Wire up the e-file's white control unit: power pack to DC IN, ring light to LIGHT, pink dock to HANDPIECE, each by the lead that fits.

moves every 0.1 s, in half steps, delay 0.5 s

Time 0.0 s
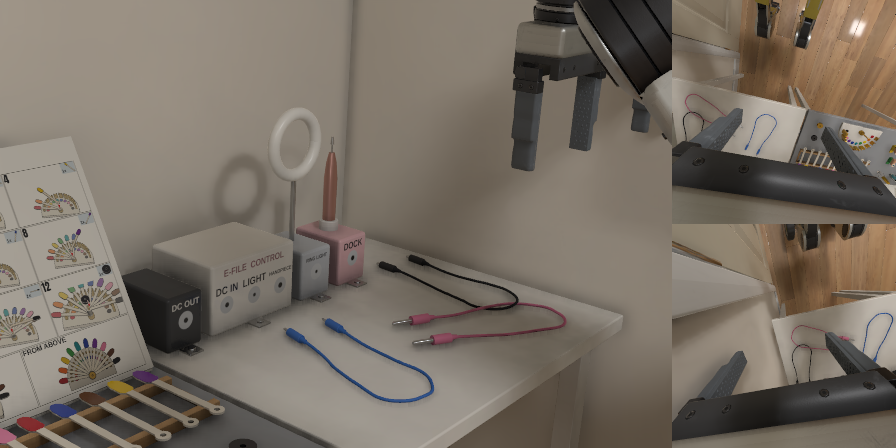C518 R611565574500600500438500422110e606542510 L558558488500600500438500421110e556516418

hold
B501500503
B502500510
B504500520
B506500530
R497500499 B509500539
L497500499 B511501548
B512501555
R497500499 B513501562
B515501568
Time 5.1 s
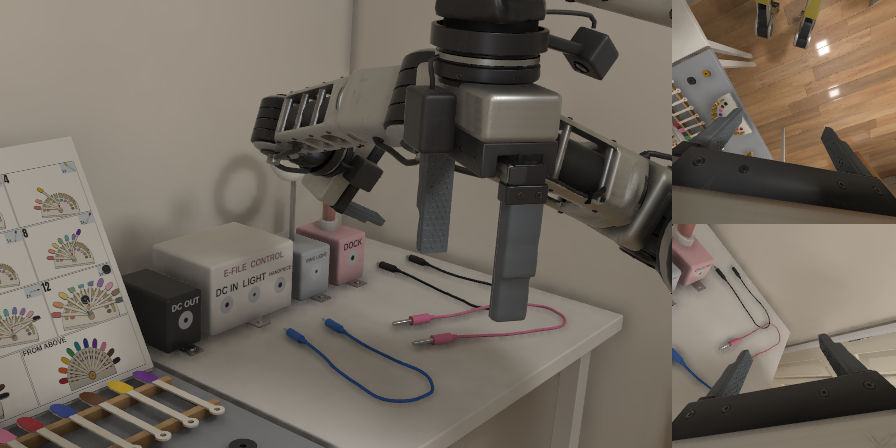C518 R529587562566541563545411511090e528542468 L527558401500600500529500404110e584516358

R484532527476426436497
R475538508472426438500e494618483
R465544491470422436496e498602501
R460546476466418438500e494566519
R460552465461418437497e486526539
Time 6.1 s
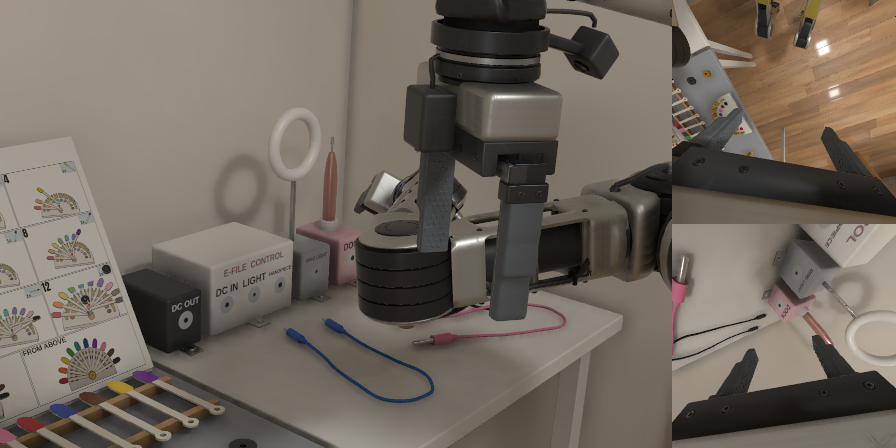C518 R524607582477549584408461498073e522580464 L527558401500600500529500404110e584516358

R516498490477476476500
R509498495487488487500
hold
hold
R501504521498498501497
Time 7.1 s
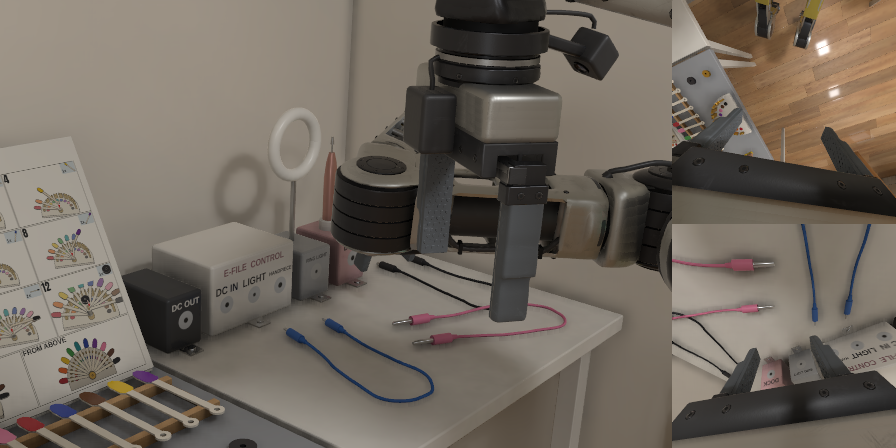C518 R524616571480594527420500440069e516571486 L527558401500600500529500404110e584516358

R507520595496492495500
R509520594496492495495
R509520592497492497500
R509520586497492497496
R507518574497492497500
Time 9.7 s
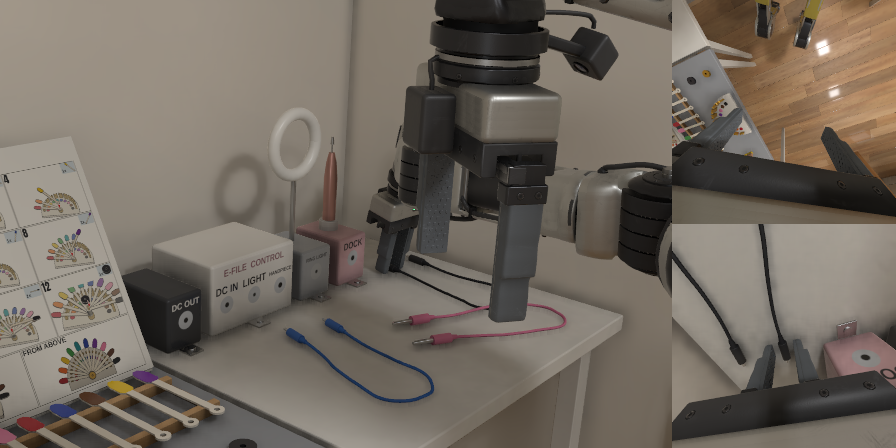C518 R529638625486598513432500427026e537578546 L527558401500600500529500404110e584517359

hold
hold
hold
hold
R511488488
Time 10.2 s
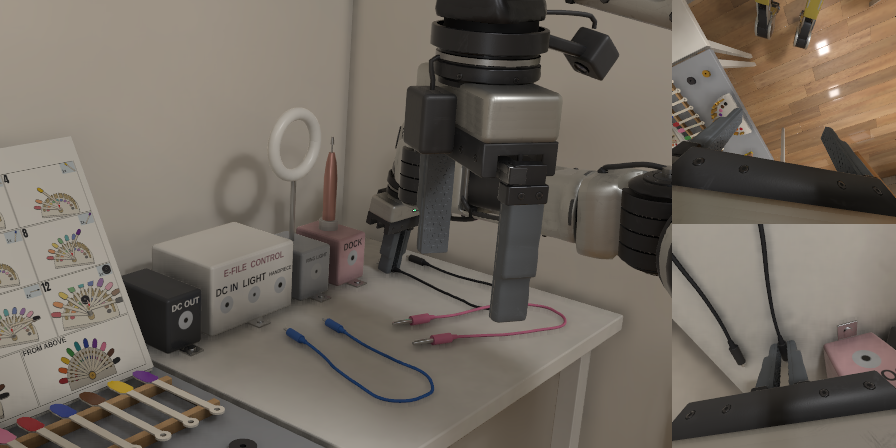C518 R529639624486598513432500427011e537578545 L527558401500600500529500404110e584517359

R520474472
R524464464
R520462461
R495470449499498498500
R467478435499496498500
R446488423
R435496415498498501500
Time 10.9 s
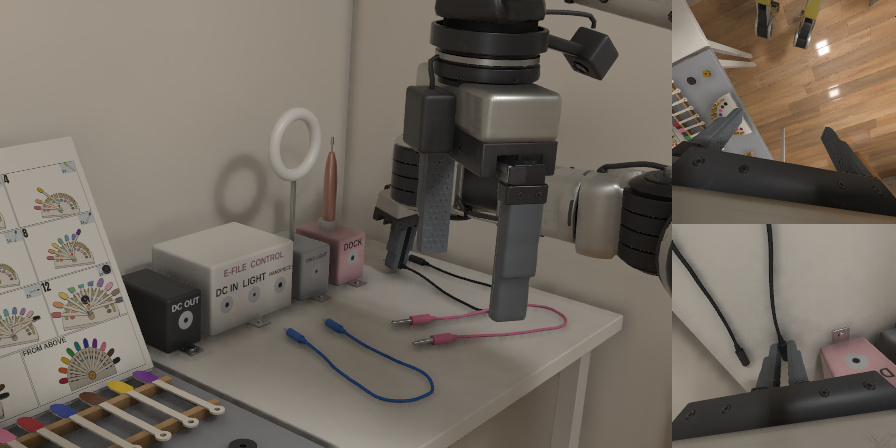C518 R532635621486598514432500427011e534577543 L527558401500600500529500404110e584517359

R431502410
R431502410500498500500e471496411
R431500412e477494410
R431500412500498500500
R431502412
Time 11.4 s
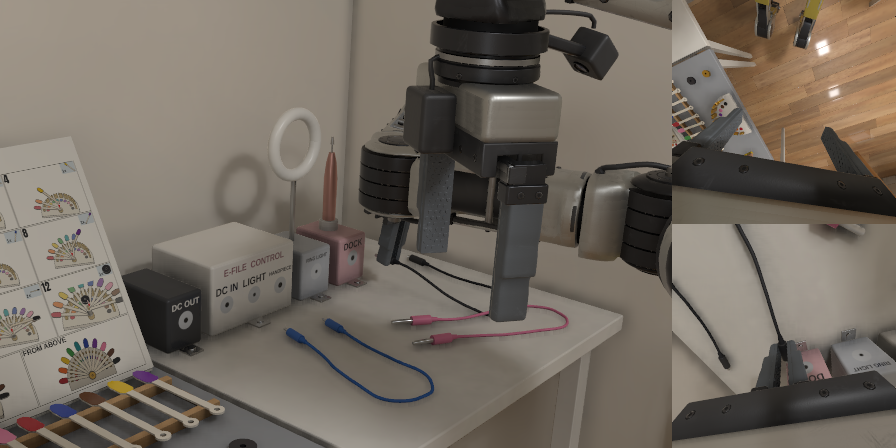C518 R526629604486598513433500426011e524574527 L527558401500600500529500404110e584517359

R431500412498498501500
R431500410
R431500410500498500500
R429500412
R429500412500498500500e512496437
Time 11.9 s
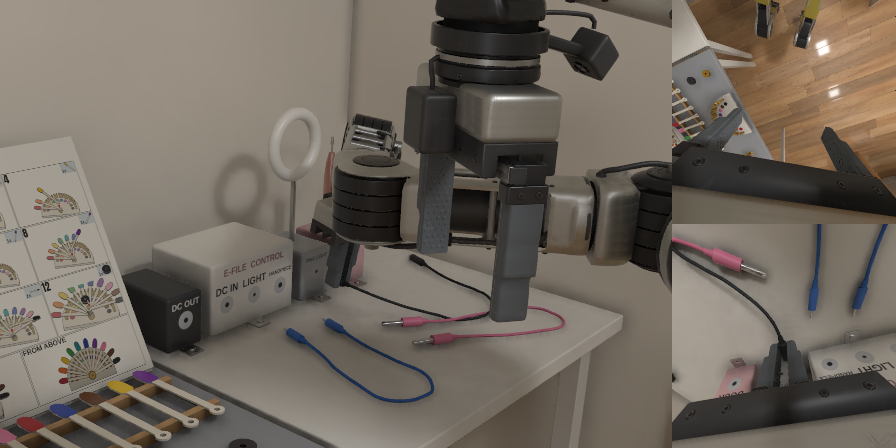C518 R509629581485598514434500425011e516574502 L527558401500600500529500404110e584516359

R431500412e514494442
R433500415498496501500
R434504436
R438506460
R452506489
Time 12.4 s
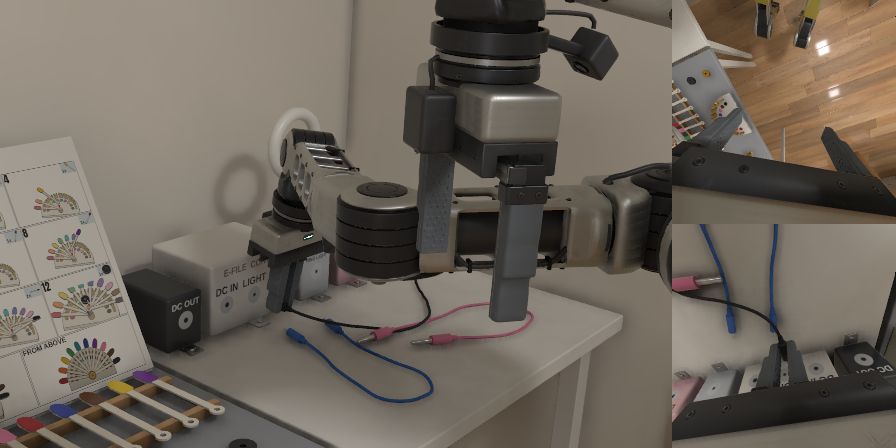C518 R488629554485598513435501424011e517575480 L527558401500600500529500404110e584516359

R467504509
R482502510
hold
hold
hold
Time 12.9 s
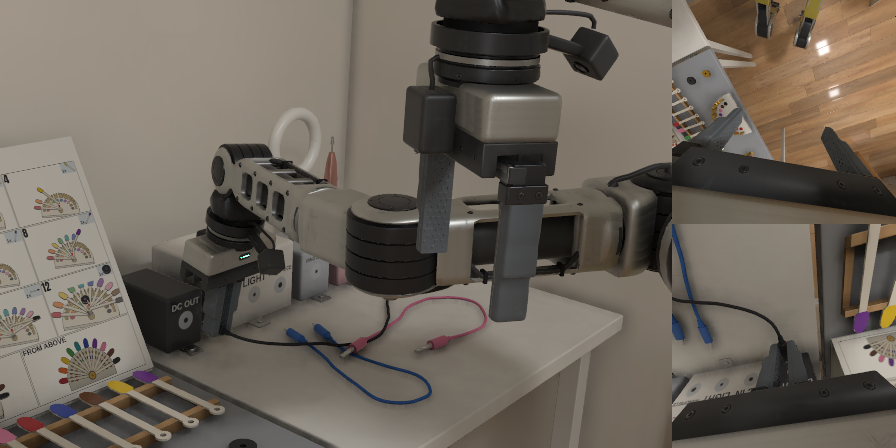C518 R470630537485598512437500422011e520576471 L527558401500600500529500404110e584516358

hold
R496500506
R491500510
R489500512
R489500510
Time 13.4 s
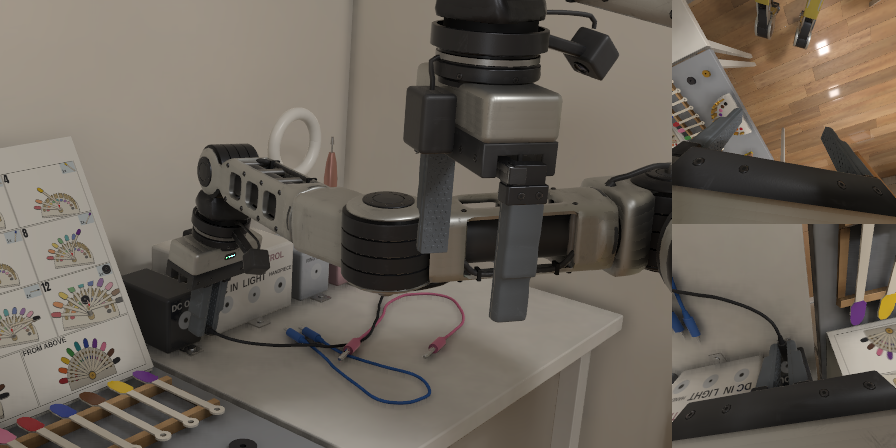C518 R467630539485598512437500423011e519576474 L527558401500600500529500404110e584516358

R490500508
hold
hold
hold
R489500510503500503500
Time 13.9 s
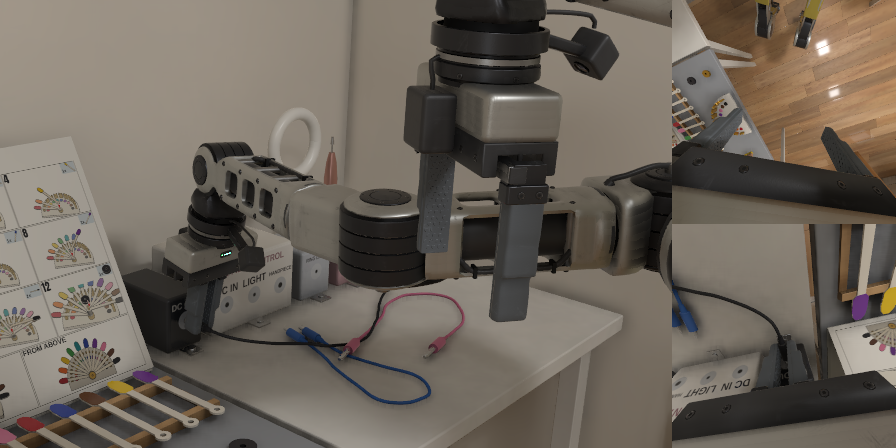C518 R465630540485598512437500422011e518576477 L527558401500600500529500404110e584516358

R484502514
R484502514
hold
hold
hold
hold
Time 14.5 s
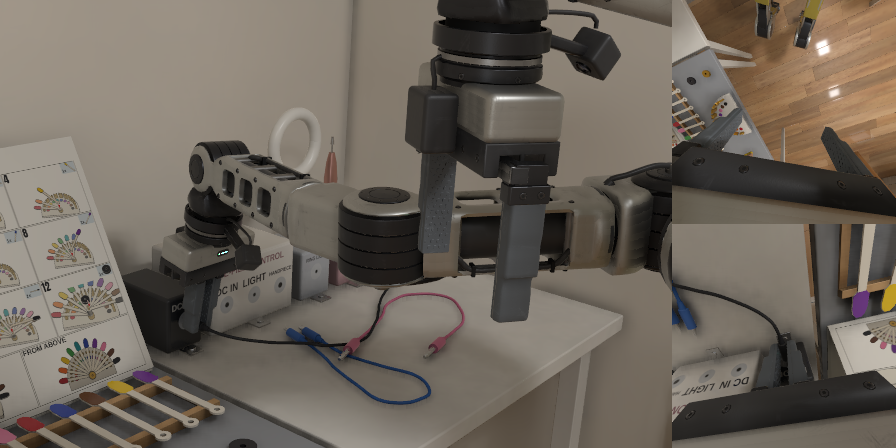C518 R464630541486598512437500422011e518576478 L527558401500600500529500404110e584516358

R497500503
R502500499
R503500497501500502500
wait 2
R504500499499500498514
hold
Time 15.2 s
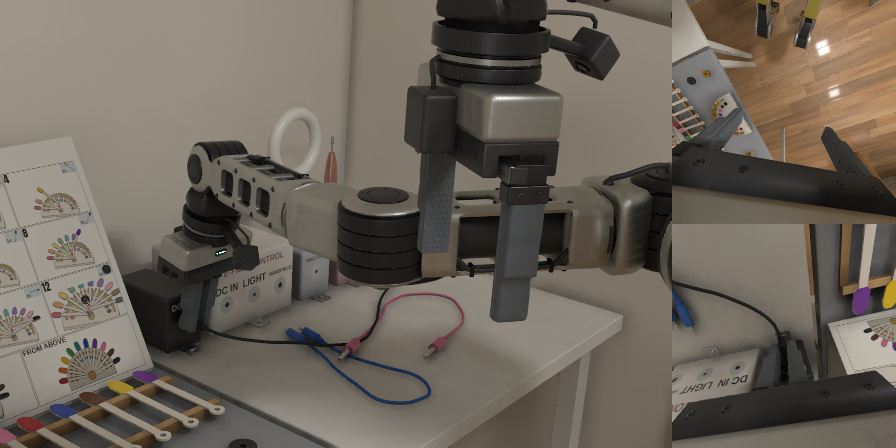C518 R464630541485598513437500422011e517577479 L527558401500600500529500404110e584516358

hold
hold
R506488498500502500506
R513466495500506500500
R534454507500518500509e503472484
R562460533500536500500e502474493
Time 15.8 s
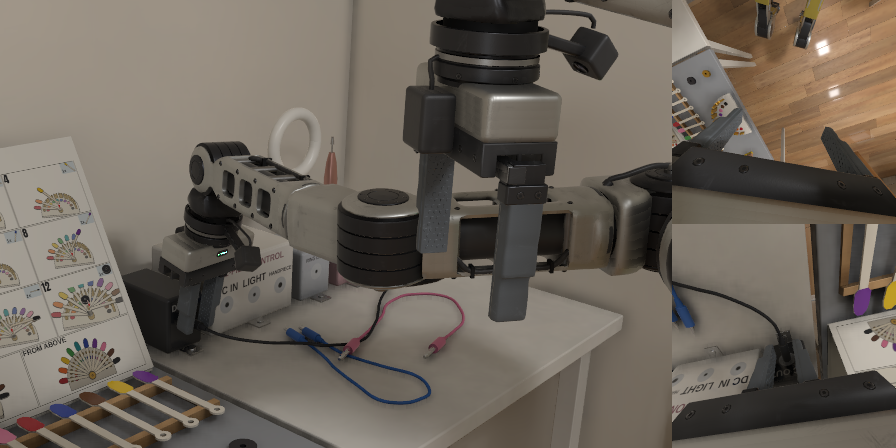C518 R464630541485598513437500422025e518577478 L527558401500600500529500404110e584516358

R577478558500544500500
R577494577499542498500
R574502586499540498500
R575504588500540500500
R574504586500538500500e493498560
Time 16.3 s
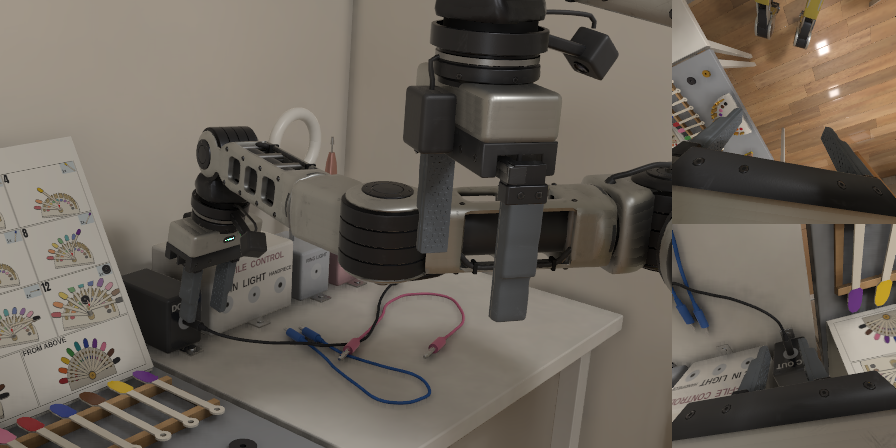C518 R468624542486598514432500427040e518573476 L527558401500600500529500404110e584516358

R574504586500538500500
R574504586500540500500
R575504588500540500500
R572504587500538500500
R572504587500538500500
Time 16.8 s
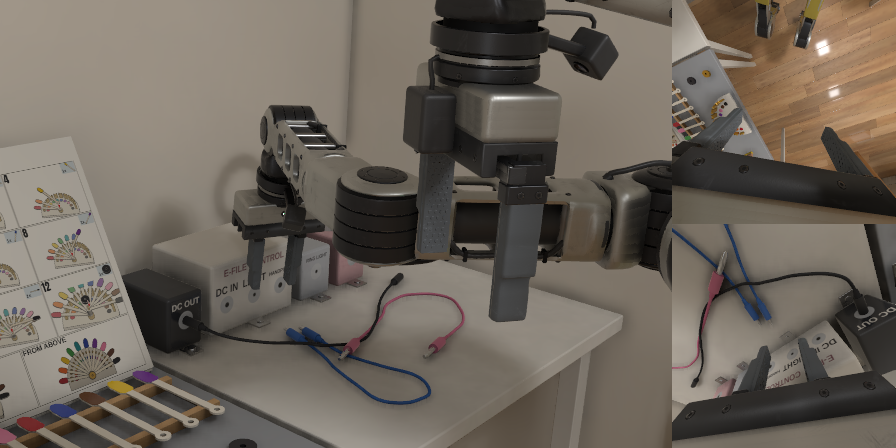C518 R487622560491598517410500456040e516573484 L527558401500600500529500404110e584516358

R574506586502538499500
R574506585502538499500e522502583
R567512576500536500500e527500577
R558520564500532500500e528504569
R545522550500526500500
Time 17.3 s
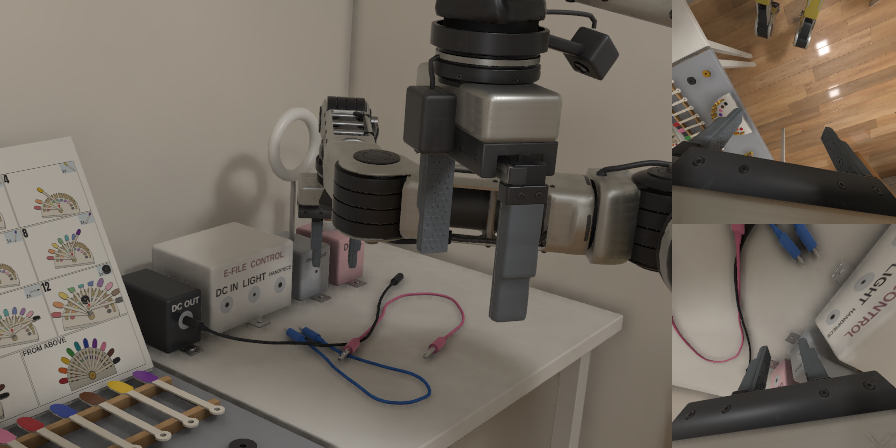C518 R509623586499598519400500495040e516573504 L527558401500600500529500404110e584516358

R531518534503518501500
R517512519503510501500
R506504506500504500500
hold
hold
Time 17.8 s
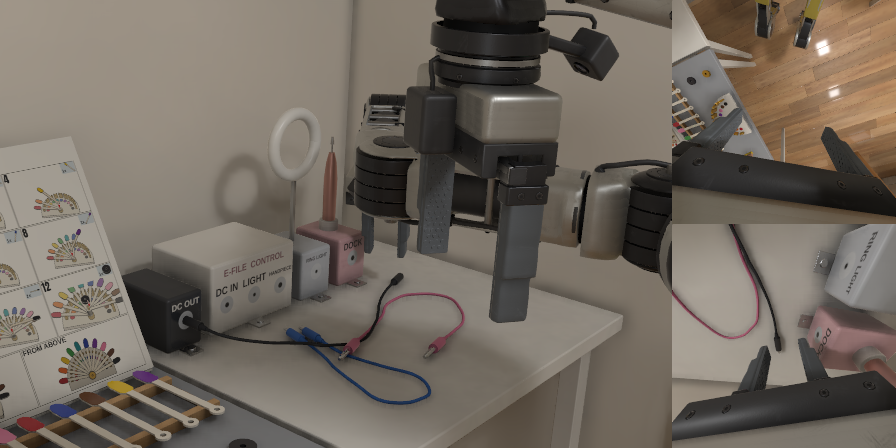C518 R528626608506598518404500530040e523574526 L527558401500600500529500404110e584517358

R499514496500502500492
R497530492500502500487
R497538492
R498536494502502499500
R496526495
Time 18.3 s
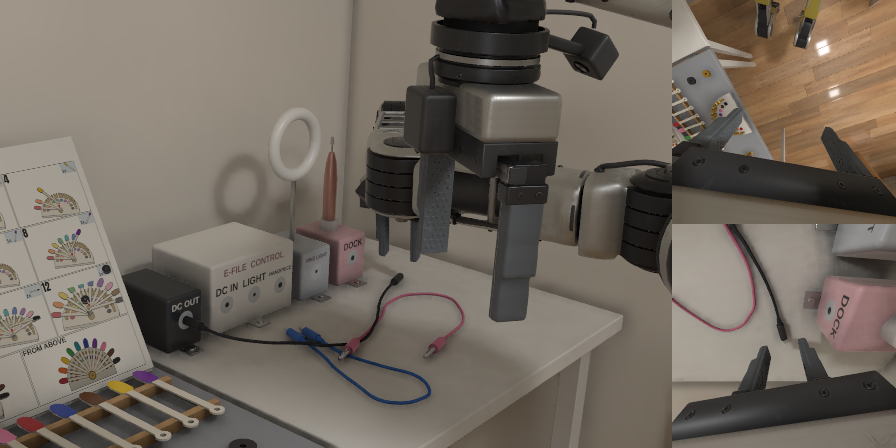C518 R532629613507598517408500538040e526576531 L527558401500600500529500404110e584517359

R497516499
R500510500
R500508500
R500504500
hold
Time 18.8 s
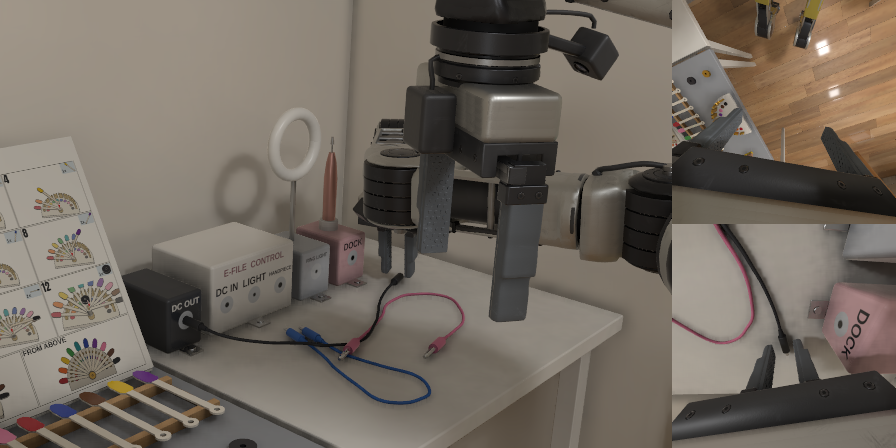C518 R532636611507598518408500540027e525579529 L527558401500600500529500404110e584517359

R500500500500500500473
hold
hold
hold
hold
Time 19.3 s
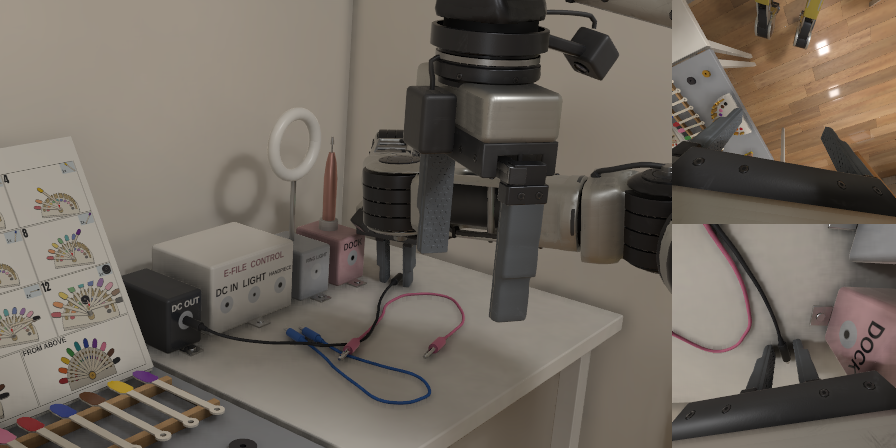C518 R532639611508598518408500540027e525580529 L527558401500600500529500404110e584517359

hold
R497476499500486500500
R493454492500470500500
R473452465500456500500
R451464439500448500500
R437480422499450498500e469482424
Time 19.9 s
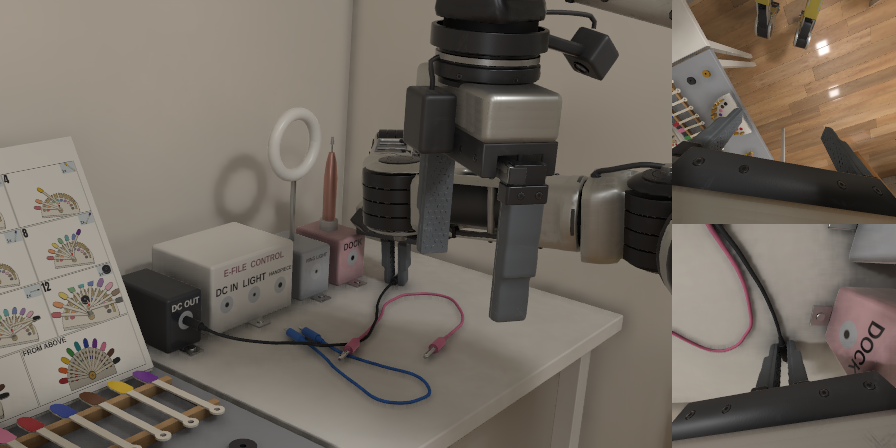C518 R532639611508598518408500540011e525580529 L527558401500600500529500404110e584517359

R435494417499456498500
R434500413500458500500
R434502413500458500500
R434502413499458498500
R432502413497458499500
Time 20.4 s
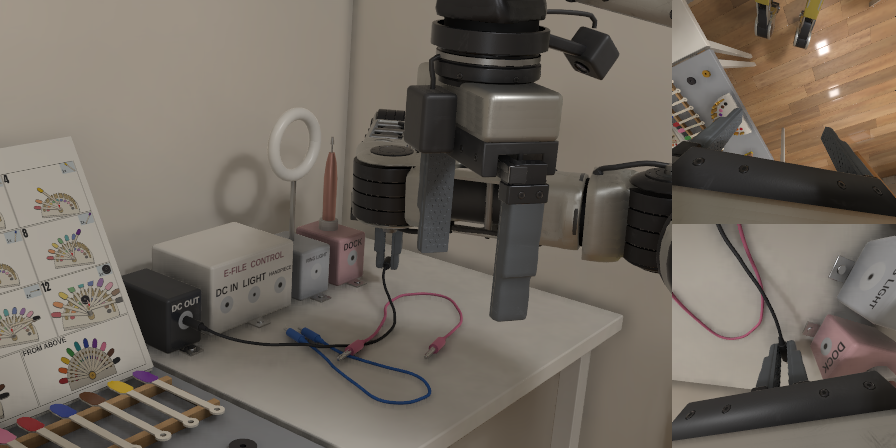C518 R526630604501598520401499510011e521576521 L527558401500600500529500404110e584517359

R431500412498458501500e502494427
R434500413500458500500e503490429
R434500413500458500500
R433502417500460500500
R436504437500464500500
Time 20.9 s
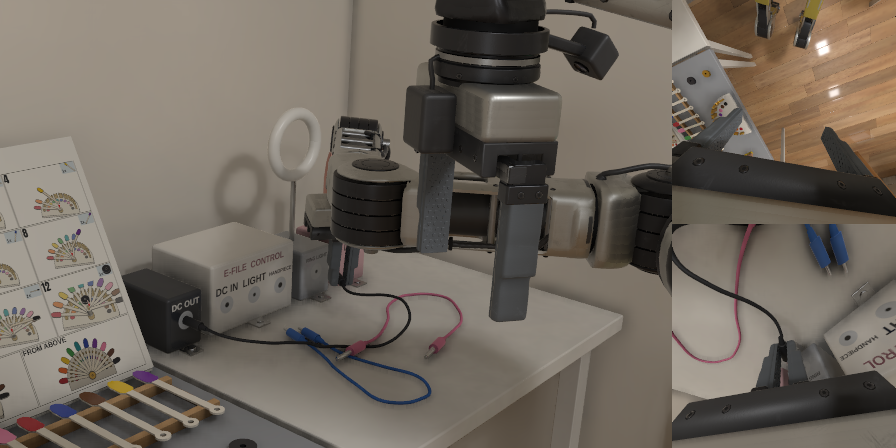C518 R508629580494598520405500469011e516575497 L527558401500600500529500404110e584517359

R441506463500468500500
R452506491498478501500
R469504509498490501500
R485502512501496502500
hold
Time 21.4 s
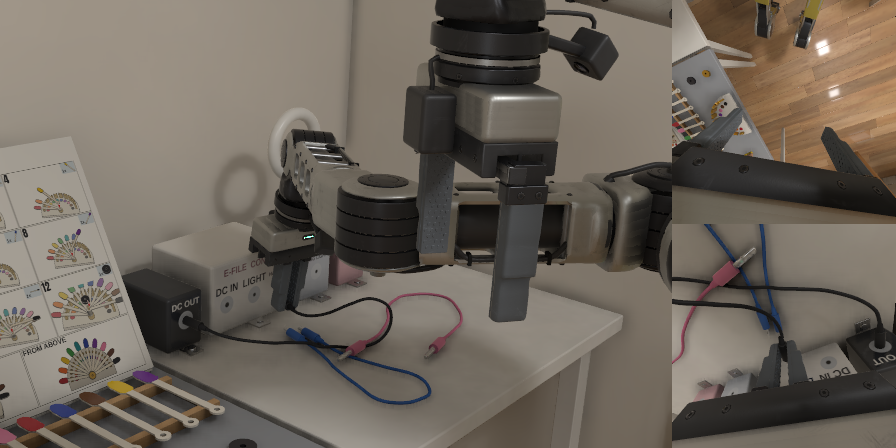C518 R489629556487598516424501435011e517574479 L527558401500600500529500404110e584516358

R500500500
hold
hold
hold
hold
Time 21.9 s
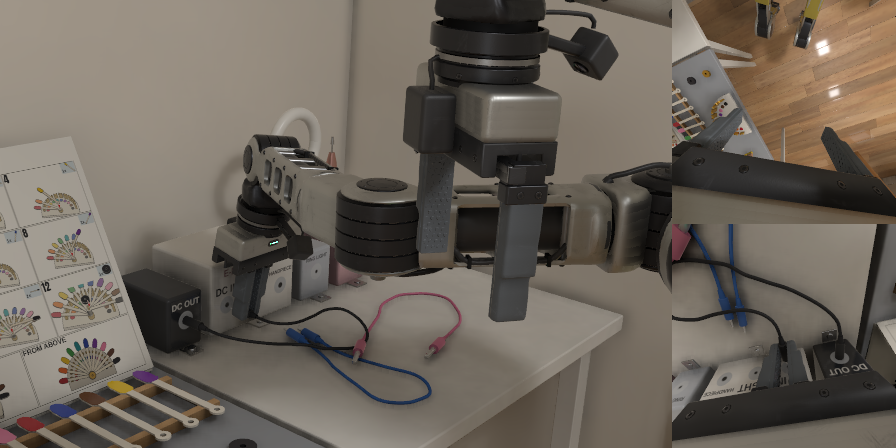C518 R479630553485598513437500422011e517575480 L527558401500600500529500404110e584516358

R495500504
R490500508
R489500510
R487500511
hold
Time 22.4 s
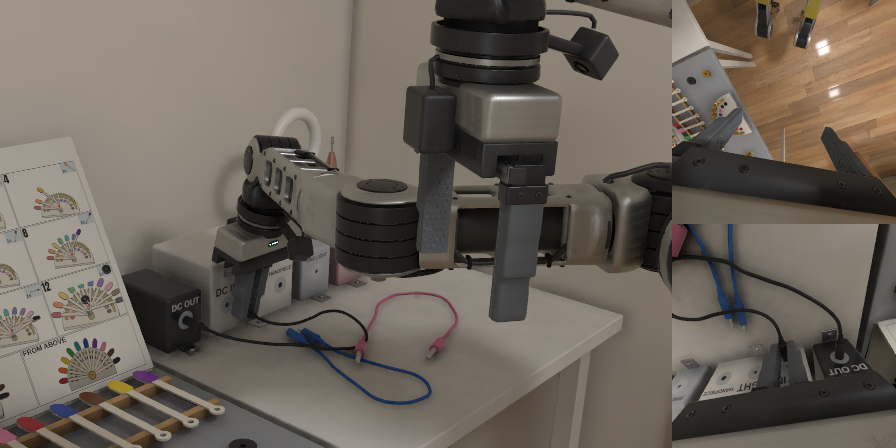C518 R479630553484598513437500422011e517575480 L527558401500600500529500404110e584516358

R494500506
R494500506501500502500
hold
hold
hold
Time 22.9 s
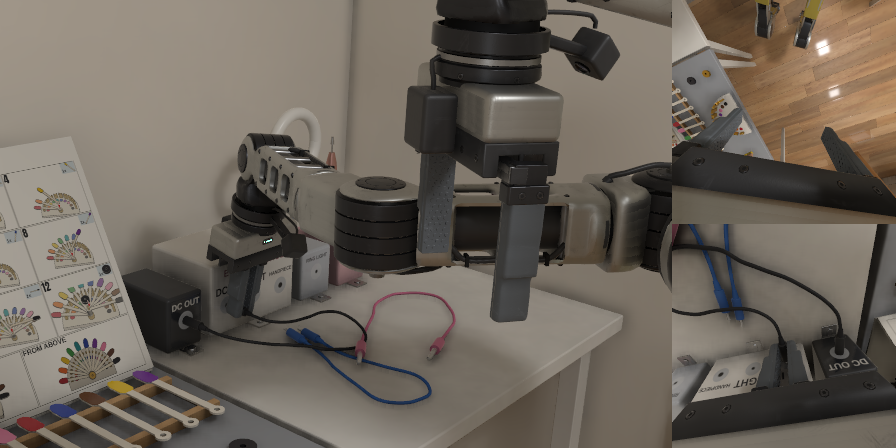C518 R477630554485598513437500422011e517575483 L527558401500600500529500404110e584516358

hold
R489502510
R482502515
hold
hold
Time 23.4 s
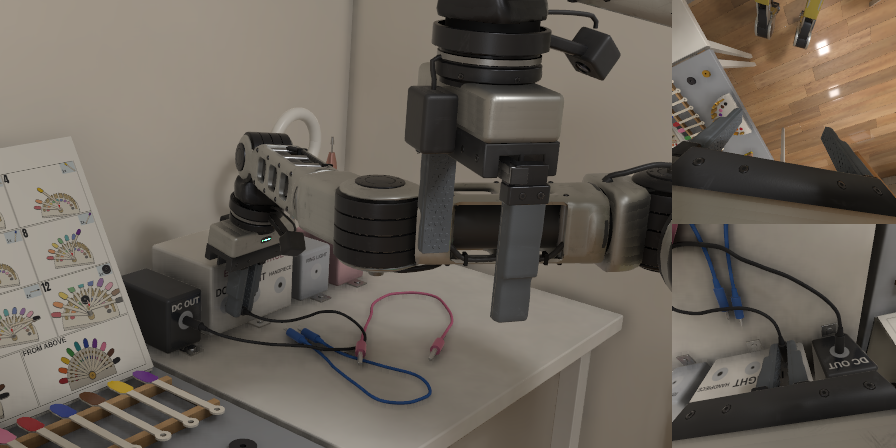C518 R476630555485598512437500422011e517575484 L527558401500600500529500404110e584516358

R489502510504500505500
R490502508
R497502503503500503500
R503500497501500502500
hold
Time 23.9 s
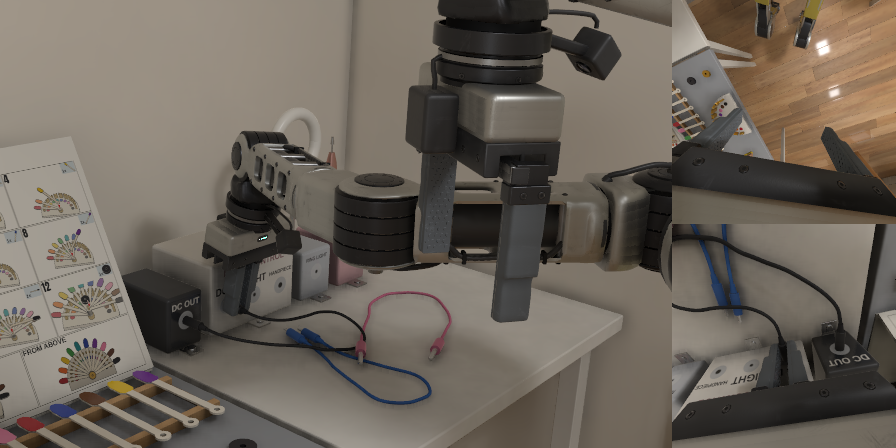C518 R476630555486598512437500422011e516575485 L527558401500600500529500404110e584516358

R503500497
hold
hold
hold
hold
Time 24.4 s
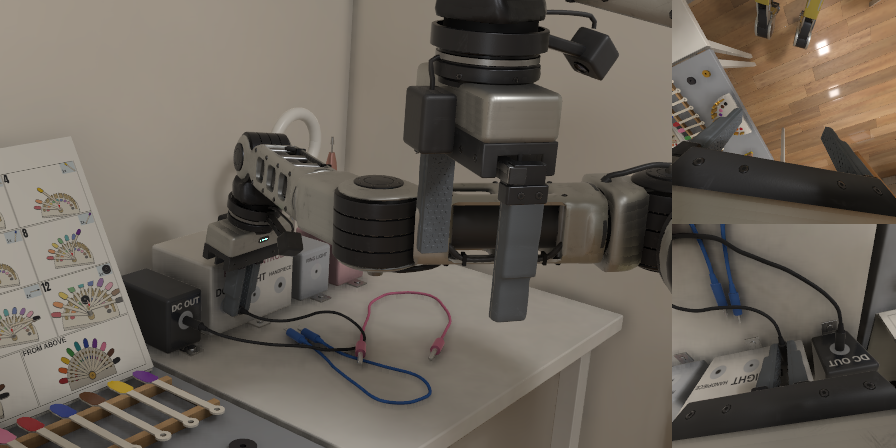C518 R475630555484598513437500422011e516575484 L527558401500600500529500404110e584516359

hold
hold
hold
hold
hold
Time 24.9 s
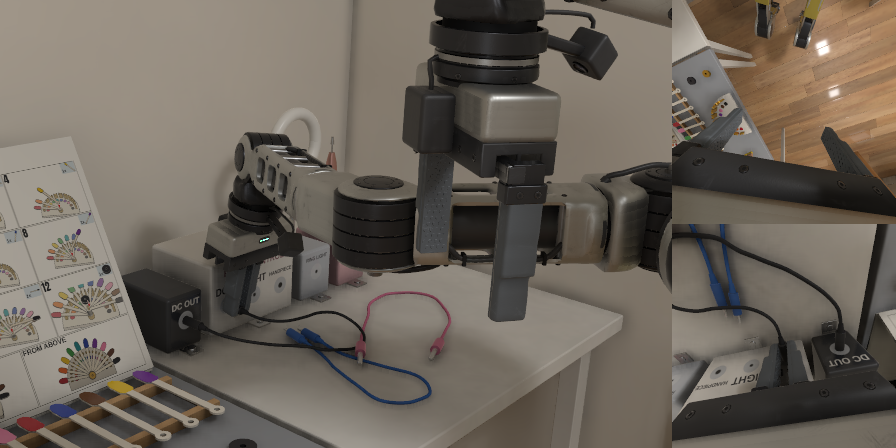C518 R475630555484598513437500422011e516575484 L527558401500600500529500404110e584516359

hold
hold
hold
R505500496499500498514
hold
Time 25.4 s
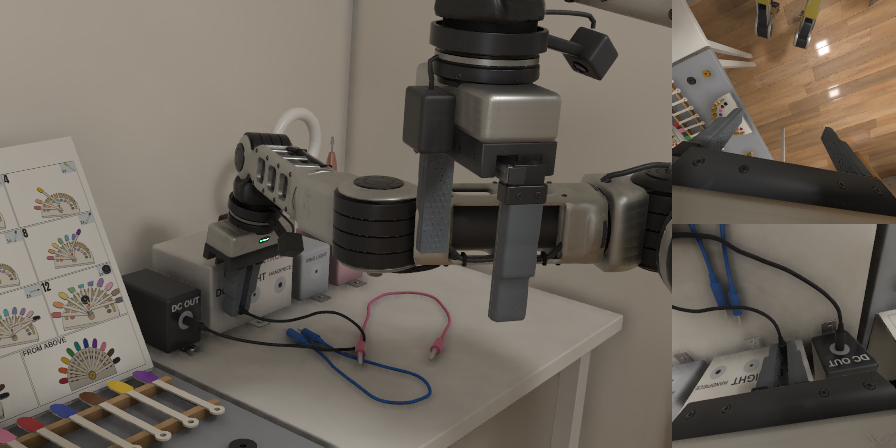C518 R475630555484598513437500422011e517575484 L527558401500600500529500404110e584516358

hold
hold
R500498500500500500503
R504482499
R513466495500502500512e502474489
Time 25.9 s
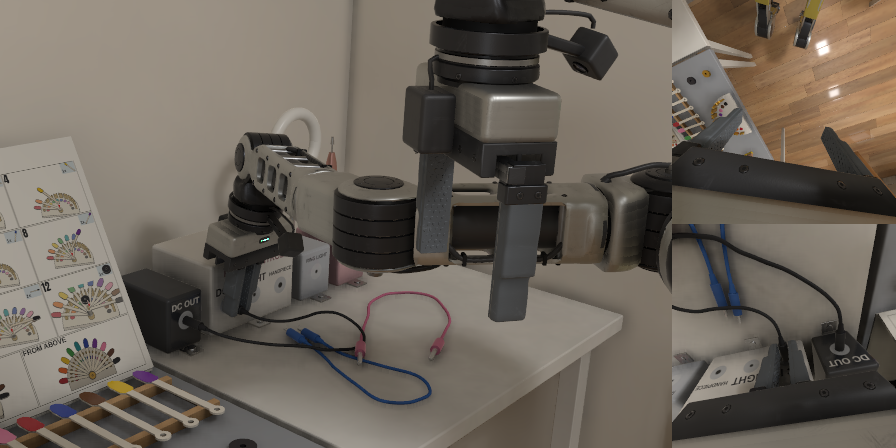C518 R476630555485598513437500422025e517575484 L527558401500600500529500404110e584516358

R537462491500508500500
R562468489499514498500
R575492495499518498500
R577516501500520500500
R568526502500516500500
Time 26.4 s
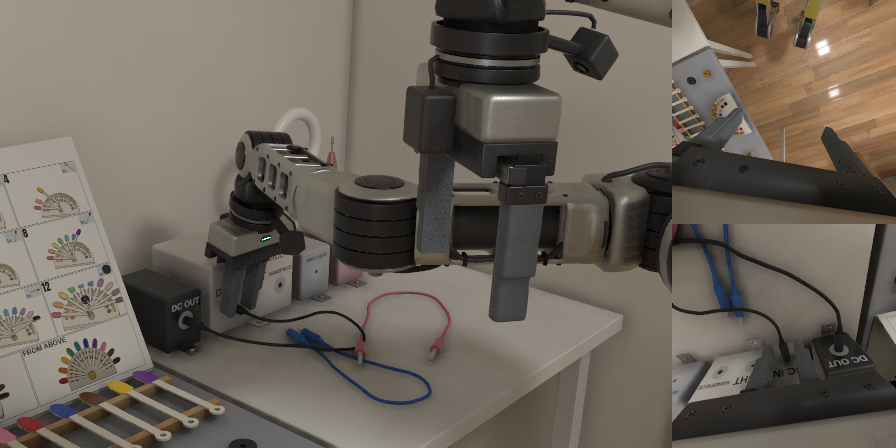C518 R476629555485598513437500422028e517574483 L527558401500600500529500404110e584516358

R555524500499510498500
R538520500
R525514500500502500500
R513508500
R504502499
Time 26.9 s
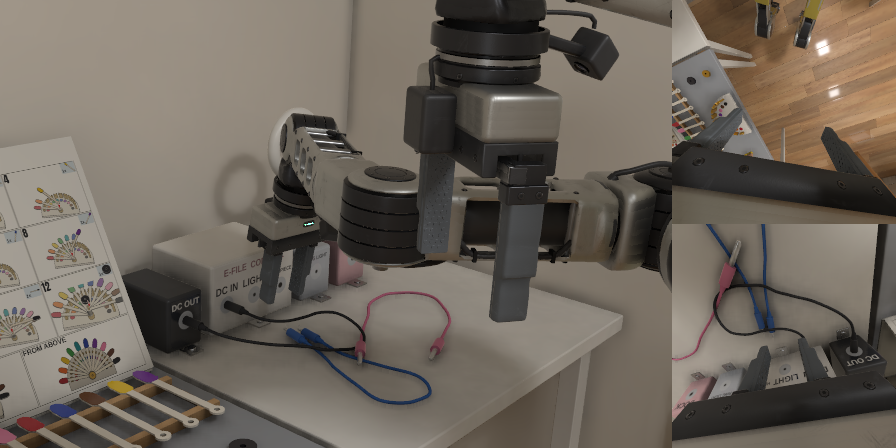C518 R492624554487598514427500431040e518571476 L527558401500600500529500404110e584516358

hold
hold
R513514489500498500480
R527530480e506506481
R525536481500498500500
